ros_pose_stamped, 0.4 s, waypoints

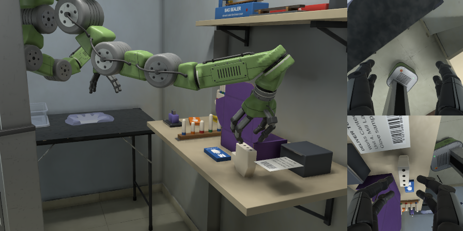R 424 -606 136, 17 40 -90, -91 42 1, 50, tips 18 -33 147, 18 33 147, -18 33 147, -18 -33 146. L 438 337 148, 10 -2 -99, 57 -82 7, 126, tips 18 74 147, 18 -74 147, -18 -74 147, -18 74 147. Base. Camera -362 -1198 430, 62 75 -24, 77 -63 1
right_pose: {position: {x: 0.4236, y: -0.6064, z: 0.1360}, orientation: {x: -0.527, y: 0.821, z: 0.122, w: 0.185}}
right_gripper: {position: 0.0499}
right_thumb: {thumb_x: 0.0183, thumb_y: -0.0327, thumb_z: 0.1468}
right_index: {index_x: 0.0184, index_y: 0.0332, index_z: 0.1465}
right_middle: {middle_x: -0.0184, middle_y: 0.0330, middle_z: 0.1466}
right_ring: {ring_x: -0.0184, ring_y: -0.0330, ring_z: 0.1464}
left_pose: {position: {x: 0.4375, y: 0.3372, z: 0.1484}, orientation: {x: 0.952, y: 0.301, z: 0.047, w: 0.024}}
left_gripper: {position: 0.1261}
left_thumb: {thumb_x: 0.0184, thumb_y: 0.0740, thumb_z: 0.1466}
left_index: {index_x: 0.0184, index_y: -0.0741, index_z: 0.1465}
left_middle: {middle_x: -0.0184, middle_y: -0.0741, middle_z: 0.1465}
left_ring: {ring_x: -0.0184, ring_y: 0.0741, ring_z: 0.1465}
base: {forward: 0.0000, left: 0.0000, turn_left: 0.000}

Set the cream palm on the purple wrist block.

right_pose: {position: {x: 0.4269, y: -0.6106, z: 0.1345}, orientation: {x: -0.527, y: 0.822, z: 0.116, w: 0.183}}
right_thumb: {thumb_x: 0.0183, thumb_y: -0.0328, thumb_z: 0.1467}
right_index: {index_x: 0.0184, index_y: 0.0331, index_z: 0.1466}
right_middle: {middle_x: -0.0184, middle_y: 0.0338, middle_z: 0.1464}
right_ring: {ring_x: -0.0184, ring_y: -0.0338, ring_z: 0.1462}
left_pose: {position: {x: 0.4374, y: 0.3384, z: 0.1480}, orientation: {x: 0.952, y: 0.302, z: 0.046, w: 0.025}}
base: {forward: 0.0000, left: 0.0001, turn_left: 0.000}
